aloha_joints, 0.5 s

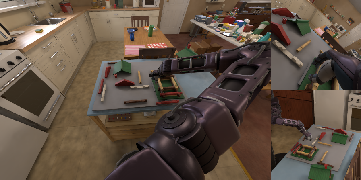R joints 41 111 -66 123 49 -47 79, 337 -478 921, 0 0 -100, 78 -62 0, 26, tips 12 20 105, 20 58 105, 5 59 105, -9 34 55, -18 33 50. Torso joints 638. Base. Head -45 49. Camera 105 -57 1356, 47 -46 -76, -70 -71 0
[0.722, 1.929, -1.157, 2.146, 0.856, -0.826, 1.385, 0.33, 0.012, 0.020, 0.105, 0.020, 0.058, 0.105, 0.005, 0.059, 0.105, -0.009, 0.034, 0.055, -0.018, 0.033, 0.050, 0.638, 0.000, 0.000, 0.000, -0.780, 0.857]

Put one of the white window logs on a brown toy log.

[0.720, 1.872, -1.111, 2.131, 0.864, -0.888, 1.379, 0.33, 0.012, 0.019, 0.104, 0.020, 0.058, 0.105, 0.005, 0.059, 0.105, -0.009, 0.034, 0.055, -0.018, 0.033, 0.050, 0.638, 0.000, 0.000, 0.000, -0.780, 0.857]
